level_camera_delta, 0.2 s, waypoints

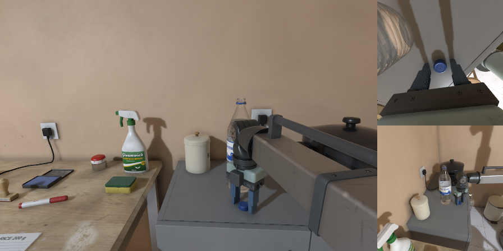R 148 360 489, 0 100 0, 62 0 -79, 48. Camera 375, -1 23 97, 100 4 0

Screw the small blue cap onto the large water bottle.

R500501500500500500460
